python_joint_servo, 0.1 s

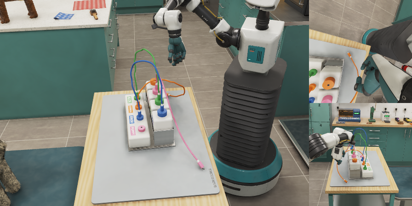R joints 7 133 98 -40 71 -2, 476 -337 1049, 70 18 -69, -70 3 -71, 13, tips 18 27 106, 18 67 108, 6 44 74, -10 41 66, -21 40 59. Torso joints 186. Base. Camera 1698 206 1741, -73 -39 -57, -45 89 -3
arm.servo_j([0.114, 2.314, 1.707, -0.690, 1.239, -0.039])
arm.gripper.move(0.013)
arm.move_thumb(0.018, 0.027, 0.106)
arm.move_index(0.018, 0.067, 0.108)
arm.move_middle(0.006, 0.044, 0.074)
arm.move_ring(-0.010, 0.041, 0.066)
arm.move_little(-0.021, 0.040, 0.059)
torso.move(0.186)
base.move(0.000, 0.000, 0.000)

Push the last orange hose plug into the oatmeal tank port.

arm.servo_j([0.091, 2.311, 1.683, -0.658, 1.264, -0.067])
arm.move_thumb(0.017, 0.028, 0.106)
arm.move_middle(0.006, 0.043, 0.075)
